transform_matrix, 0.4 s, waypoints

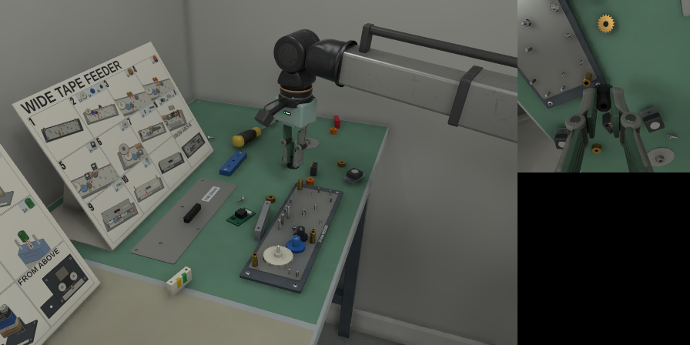R 825 -194 81, 0 -1 -100, 93 -36 0, 14. Base. Camera 578 673 561, 30 -81 -50, -94 -35 0
matrix: 0.365 0.931 0.001 0.825 0.931 -0.365 -0.006 -0.194 -0.005 0.003 -1.000 0.081; gripper: 0.014
base: 0.000 0.000 0.000

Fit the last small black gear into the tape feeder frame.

matrix: 0.197 0.980 -0.001 0.801 0.980 -0.197 -0.002 -0.086 -0.002 0.000 -1.000 0.079; gripper: 0.009
